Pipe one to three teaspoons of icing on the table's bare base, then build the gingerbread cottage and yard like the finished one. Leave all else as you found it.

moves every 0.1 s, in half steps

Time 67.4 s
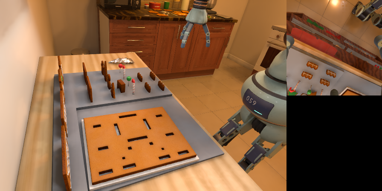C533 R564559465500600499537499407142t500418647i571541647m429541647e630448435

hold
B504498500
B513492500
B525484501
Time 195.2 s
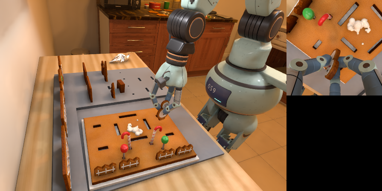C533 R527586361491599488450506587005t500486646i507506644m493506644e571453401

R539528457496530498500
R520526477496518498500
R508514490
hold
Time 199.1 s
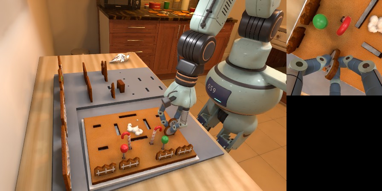C533 R532596355491599487462508592005t500487646i507506644m493506644e569459394

Rt500494500i508503501m492502501
Rt500485501i518508503m482508503
Rt500483501i520509503m480510503
Rm484509502
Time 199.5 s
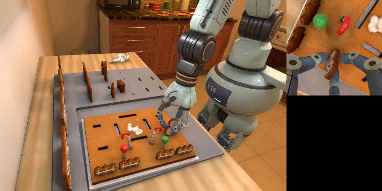C533 R532596355491599487462508592032t500474647i520512646m480511646e569459394

Rm492504501
hold
Rm499500500
hold
R500498500
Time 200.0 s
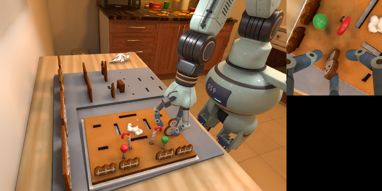C533 R532596355491599487462508592047t500468647i527515646m473515647e569459394

R500484500
R498464501
R496444508500498500500
R490432517500494500500
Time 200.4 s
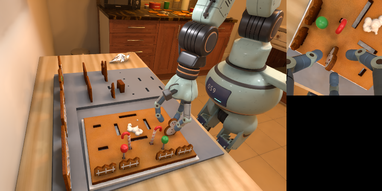C533 R532589355491599487462509592047t500468647i527515646m473516647e572454397

R478432532503486501500
R463440549506476501500
R447460567507468503500
R438482583507464503500
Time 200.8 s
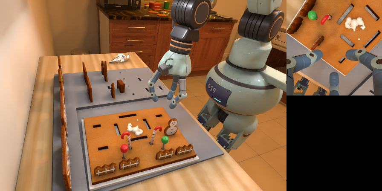C533 R524576365492599488447506584047t500468647i527515646m473516647e575448407

R433494591508460502500
R432500592508458502500
R432502592508458502500
R430500593508458502500
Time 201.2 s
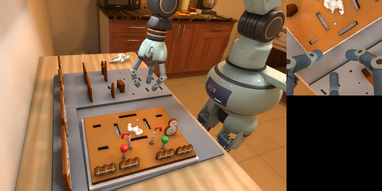C533 R509576386494599491423501564047t500468647i527515646m473516647e568450415

R430500593508458502500
R432500592507458503500
R432500592506456501500
R432500592507458500500
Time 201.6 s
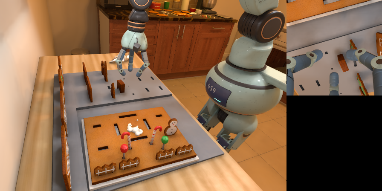C533 R494576406496600493407499537047t500468647i527515646m473515647e560454423

R430502593507458500500
R430502593506458501500
R432500592506458501500
R432500592507458500500
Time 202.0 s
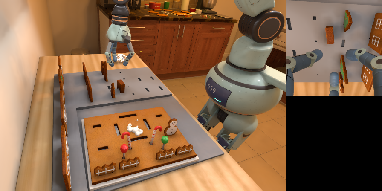C533 R478576426498600496400498505047t500468647i527515646m473516647e550462431

R433500591507458500500
R433502591504458499500
R438510583504462499500
R446522573504466499500
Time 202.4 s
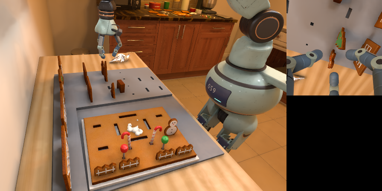C533 R464577446500600499403500474047t500468647i527515646m473516647e541473440

R461532550503476501500
R479538529503488501500
R492528513
R497512502501498502500
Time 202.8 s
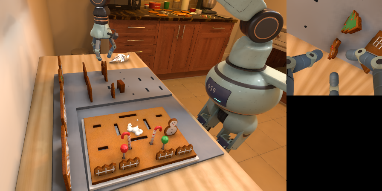C533 R458584454501600500407501463047t500468647i527515646m473516647e536482443

hold
hold
R499516498t500503500i498499500m502499500
R499534498t500512500i490495500m511494500
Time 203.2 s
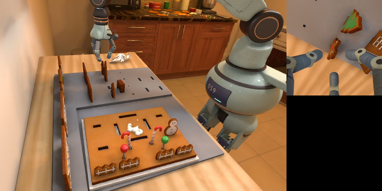C533 R458585453500600500407500462047t500469647i527515646m473515647e535483443

R499546498t500512500
R499548498t500513500i490494500m511494500
R500538500t500506500i490494500m510494500
R500522500t500506500i496497500m505497500
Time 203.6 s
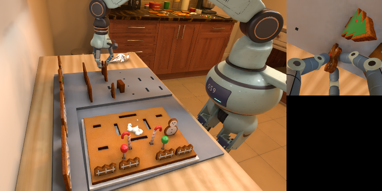C533 R458594453500600500407500462023t500482647i518510647m483510647e533488443

Rt500504500i496497500m505497500
R500502500t500503499i497499499m503498498
Rt500506497i493496496m508496496
Rt500509495i489493494m512493493
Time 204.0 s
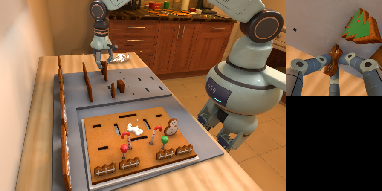C533 R458596453500600500407500463013t500485647i513508647m488507647e533489444

Rt500509495i490493494
Rt500509495i493494496m507493495
Rt500509496i493494496m507493495
hold
hold
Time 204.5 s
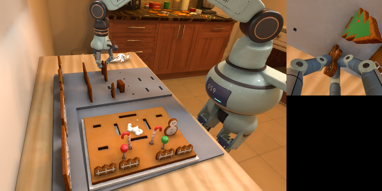C533 R458596453500600500407500463005t500487646i507506644m494506644e533489444

R500476500
R504452499
R517436493499504498500
R532432483498510497500
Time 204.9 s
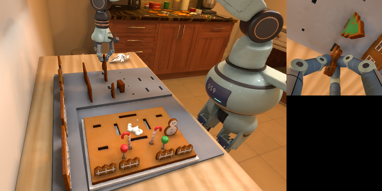C533 R460585452500600500406500465005t500486646i507506644m494506644e535483443

R558448468496516498500
R582474457495524496500
R598496446493528493500i495495496m506494496
R601510439493530493500
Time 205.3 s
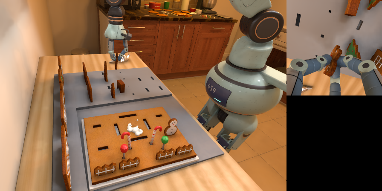C533 R479581442503600496402502482005t500486646i507506644m494506644e546467439

R593516427493534493500
R583516415493540493500
R561512401496544493500
R540508388497544492500
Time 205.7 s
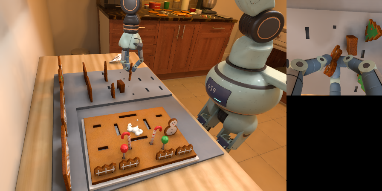C533 R495583422505599491401506513005t500487646i507506644m494506644e553459431

R514506382498544494500
R495502378501546494500
R483500379501544494500
R476498379499544496500
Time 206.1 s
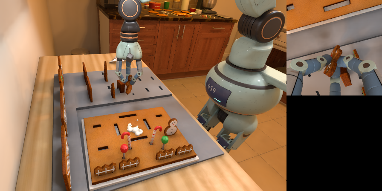C533 R494584396506599491411510545005t500487646i507506644m494506644e553461419

R475498381499542496500
R474498380501542497500
R474500380501544497500
R474500380501544497500
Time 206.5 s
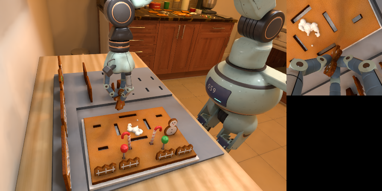C533 R489584369506599490431511571005t500487646i507506644m494506644e550469407

R476498383501542497500
R476498383501542497500
R477504390501540497500
R478510399502538499500
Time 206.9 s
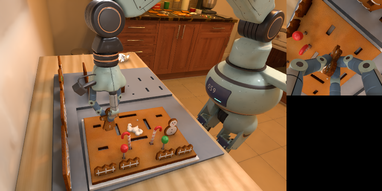C533 R484584344505599491456511589005t500487646i507506644m494506644e547482394

R485520428503526501500
R491528455504516502500
R497520481501508502500
hold
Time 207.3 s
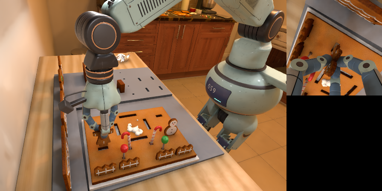C533 R482588336504600492466509593005t500487646i507506644m494506644e545492387

hold
hold
R497502499
R497506499
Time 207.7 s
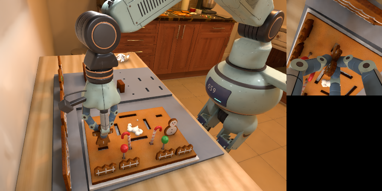C533 R482589336504600492465509593005t500487646i507506644m494506644e545492387

R497510499499500498500
R500510500
hold
R500502500
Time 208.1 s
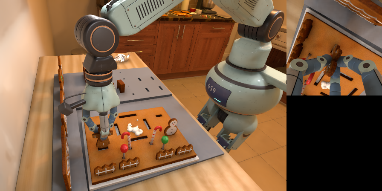C533 R482590336504600491466510593005t500487646i507506644m494506644e545494387

hold
hold
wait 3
R500504500
R498508501
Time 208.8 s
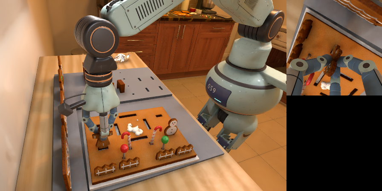C533 R482591336504600491465510593005t500487646i507506644m494506644e545494387

R498510501
R500510500
R500510500
R500510500
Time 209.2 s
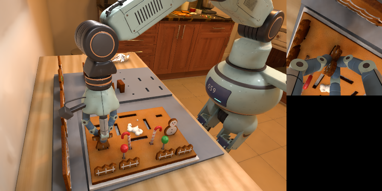C533 R481593336505600491465510593005t500487646i507506644m494506644e544495387

R500506500
hold
hold
Rt500507497i496496498m505495497
Rt500502499i499499499m502498499
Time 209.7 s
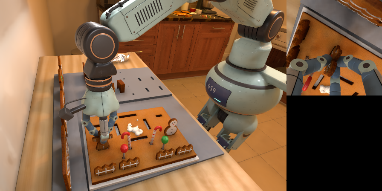C533 R481593336504600491465510593006t500486646i508506644m494506645e544496387

Rt500499500i501501500m499501500
Rt500497500i503502500m497502500
Rt500495500i504502500m495502500
Rt500483499i517509501m481509501
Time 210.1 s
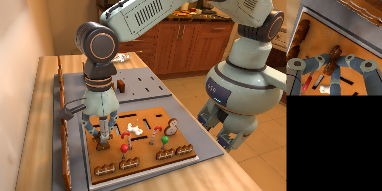C533 R481593336504600491465510593011t500483647i510508644m491508645e544496387

Rt500485500i516508502
Ri514506502m485507502
Ri507503501m493503501
hold
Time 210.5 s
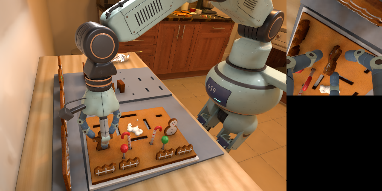C533 R481593336504600491465510593045t500468647i526515646m474516646e544496387

hold
Rm499500500
R500496500i501500500
R501478502
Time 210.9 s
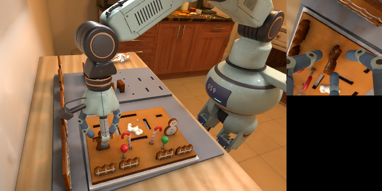C533 R482593336505600491465510593047t500468647i527516646m473516646e544496387

R500456507500496500500
R498440526501484502500
R498440547502468503500
R497456574501450504500
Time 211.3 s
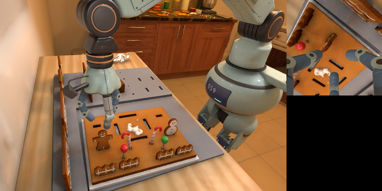C533 R481581343504600493449508586047t500468647i527516646m473516646e546486391

R496476597502436506500
R495492607502428506500
R495502610503426505500
R496506612505426504500
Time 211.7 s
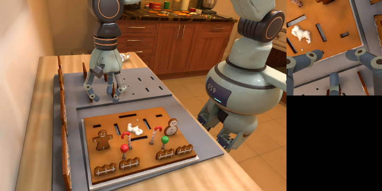C533 R480579367502600495412504547047t500468647i527516646m473516646e547475402

R496504612505424504500
R494504613503422505500
R495506610505424504500
R495510603505430504500
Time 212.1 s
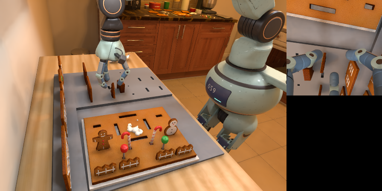C533 R479581392501600498400500492047t500468647i527516646m473516646e547469413

R497514592504438502500
R497518567503454501500
R498522540503472501500
R498516516503486501500
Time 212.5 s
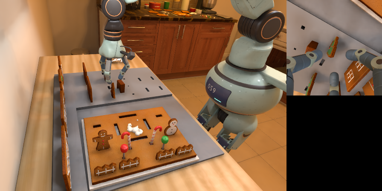C533 R478585405500600500407500463047t500468647i527516646m473516646e546469419

R499506503
R500500500
hold
R500502500t500506500i495498500m505497500
R500518500t500512500i490495500m510494500
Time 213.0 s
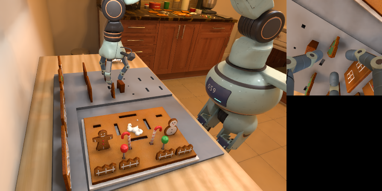C533 R478585405500600500408500462043t500471647i525515646m475515646e546469419

R498534501502500499500t500512500i490494500m510494500
R498548501t500512500i490494500m510494500
R500554500t500505500i493495500m507496500
R500542500t500504498i496497498m505497498
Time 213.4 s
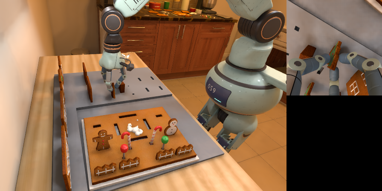C533 R478596405501600501408501462018t500483647i515508647m485508647e542475418

R499522498t500504500i497498500m504498500
R500510500t500503499i497499499m503498499
Rt500505498i494497497m506496497
Rt500508496i490494494m510494494
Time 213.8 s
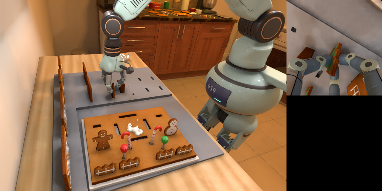C533 R478598405500600501408501462011t500486646i511507645m489507645e541476418

Rt500508496m510494494
Rt500508496
Rt500509496i496495498m504494497
Ri497494498
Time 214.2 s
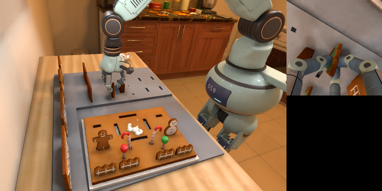C533 R478598405500600501408501462006t500487645i508506644m493506644e541476418

hold
hold
R502480499m503493498
R506460498500506500500
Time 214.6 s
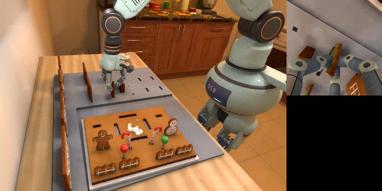C533 R478595405500600501407500462006t500486646i508506644m493506644e542475418

R526454485499526498500i498493497m502493497
R549462472499546498500
R562472463497560499500
R569484459496566498500t500508496i494496496m506495496
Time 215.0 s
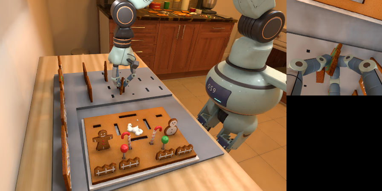C533 R489587398501600499400501498006t500486646i508505644m493505644e549466416

R569494459495568496500
R570498457497570495500
R570498457497570495500
R572498456497572495500
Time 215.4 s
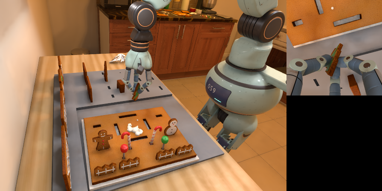C533 R504587389502600496413504549005t500486646i507506643m493506644e556460413

R570498460497570495500
R570500460498568494500
R569502459497568492500
R562506460497564492500
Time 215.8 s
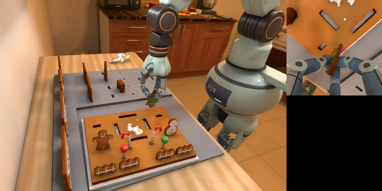C533 R520587380504600493449508585005t500486646i507506643m493506644e563455409

R546514471498548494500t500508496i496494497
R528520484499528498500
R511514495499512498500
R503504498i495495497
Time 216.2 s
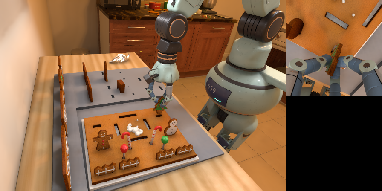C533 R525590377504600492466509594005t500486646i507506643m493506644e565455407

hold
R500500500
hold
R501502502500502500500
R503506501
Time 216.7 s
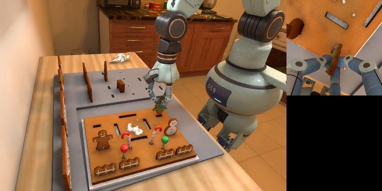C533 R525590377504600492466509594005t500486646i507506643m493506644e565455407

R503510501
R500512500
hold
hold
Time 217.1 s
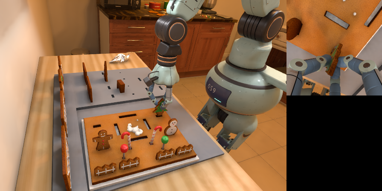C533 R525592377504600492467509594005t500486646i507506643m493506644e563456406

R500500500
hold
R500500500502500499500
R500504500
R500508500
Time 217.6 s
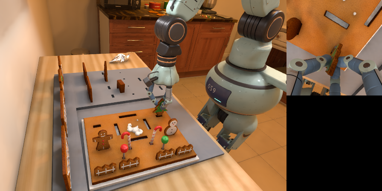C533 R525592377505600493466509594005t500486646i507506643m493506644e563457406

R500510500
R500510500
R500512500
R500510500
